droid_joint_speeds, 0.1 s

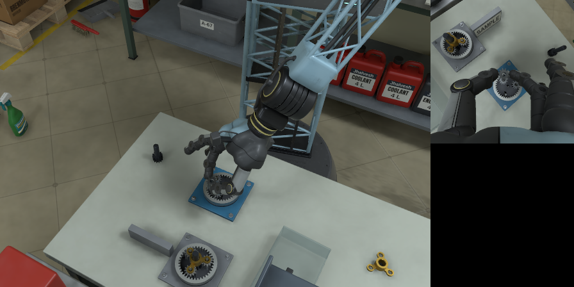R joints -36 53 -40 122 3 3 155, 666 -108 102, 26 -47 -85, -83 -55 5, 20, tips 0 -19 175, 30 95 176, 0 24 178, -30 94 176. Torso joints 696. Camera 1208 16 903, -62 -14 -77, -23 97 0

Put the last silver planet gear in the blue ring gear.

[-0.37, 0.09, -0.13, 0.18, 1.07, 0.06, -0.67, 0.97, 0.000, 0.000, 0.000, 0.000, 0.000, 0.000, 0.000, 0.000, 0.000, 0.000, 0.000, 0.000, 0.002]
